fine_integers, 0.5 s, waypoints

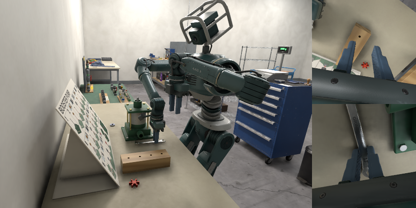R 332 91 17, 0 0 -100, 0 -100 0, 13. L 310 271 252, -1 0 -100, -29 96 0, 31. Base. Camera 638 1021 523, -29 -91 -29, -95 29 4
33160,9057,1670,-31412,-17,-44,1348,31036,27072,25201,4526,-31022,11,3058,0,0,0

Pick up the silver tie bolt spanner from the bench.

33837,10928,6189,-31441,-575,-91,44,31054,27097,25201,4527,-31023,12,3058,0,-1,0
